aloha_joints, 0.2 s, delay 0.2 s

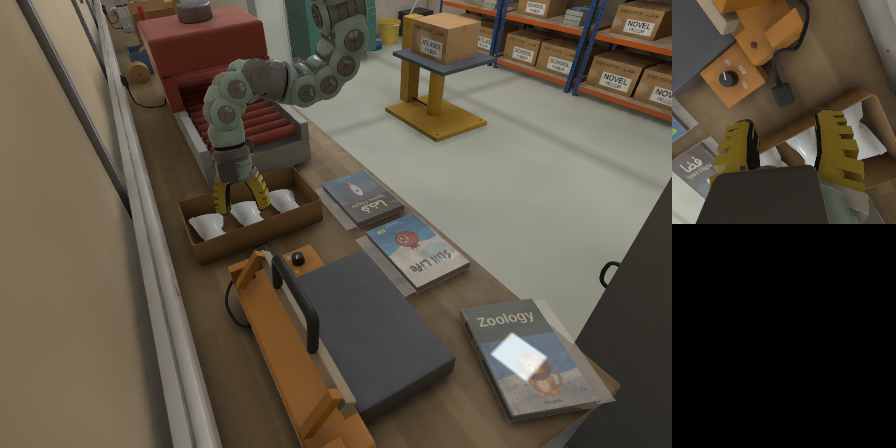R joints 49 -3 2 31 19 -36 -62, 452 -138 167, 23 13 -96, 35 -94 -4, 55. Torso joints 906. Camera 983 256 630, -72 -27 -64, -30 95 -7
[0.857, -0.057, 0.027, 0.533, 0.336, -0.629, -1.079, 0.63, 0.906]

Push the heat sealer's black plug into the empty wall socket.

[0.860, -0.056, 0.026, 0.535, 0.334, -0.632, -1.080, 0.62, 0.864]
